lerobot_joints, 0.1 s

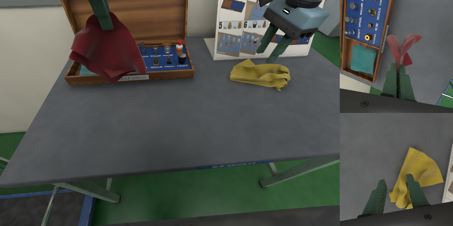R joints 146 47 -95 87 -79 96 -62, 585 -302 134, 8 1 -100, 98 20 8, 36. L joints 153 24 -84 90 -78 102 -18, 535 92 246, 25 2 -97, -97 -6 -25, 3. Torso joints 262. Base. Head -4 53. Camera 231 -5 354, 60 -4 -80, -7 -100 0
{"right_j1.pos": 145.9, "right_j2.pos": 47.5, "right_j3.pos": -95.3, "right_j4.pos": 87.3, "right_j5.pos": -79.2, "right_j6.pos": 96.4, "right_j7.pos": -61.6, "right_grip.pos": 33, "left_j1.pos": 153.5, "left_j2.pos": 23.5, "left_j3.pos": -83.7, "left_j4.pos": 90.3, "left_j5.pos": -78.1, "left_j6.pos": 102.2, "left_j7.pos": -18.2, "left_grip.pos": 2, "t1.pos": 262.2, "forward.pos": 0.0, "left.pos": 0.0, "turn_left.pos": 0.0, "pan.pos": -4.0, "tilt.pos": 53.1}

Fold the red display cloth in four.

{"right_j1.pos": 147.1, "right_j2.pos": 49.2, "right_j3.pos": -94.7, "right_j4.pos": 95.7, "right_j5.pos": -80.6, "right_j6.pos": 91.3, "right_j7.pos": -56.5, "right_grip.pos": 33, "left_j1.pos": 154.0, "left_j2.pos": 22.3, "left_j3.pos": -84.2, "left_j4.pos": 89.0, "left_j5.pos": -78.5, "left_j6.pos": 102.5, "left_j7.pos": -15.0, "left_grip.pos": 0, "t1.pos": 262.5, "forward.pos": 0.2, "left.pos": 0.0, "turn_left.pos": 0.0, "pan.pos": -4.0, "tilt.pos": 53.1}
